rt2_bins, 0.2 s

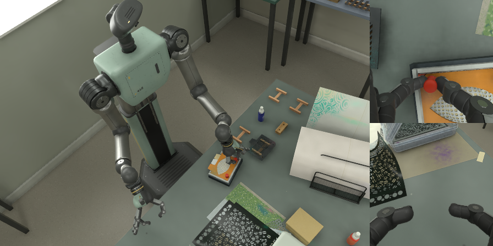R 537 -380 959, 80 -17 -57, -20 -98 0, 43, tips 0 -32 129, 23 99 133, 0 29 130, -23 102 129. L 538 141 835, 23 10 -97, 13 -99 -7, 8, tips 0 13 144, 23 -87 141, 0 -12 145, -23 -84 143. Base. Camera 1108 -444 2293, -52 31 -80, 66 73 -15

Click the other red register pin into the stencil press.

0 128 128 128 128 128 128 168 128 128 128 128 128 128 128 128 128 128 128 128 128 128 127 128 128 128 255 128 126 127 128 128 128 128 131 126 128 128 128 128 128 128
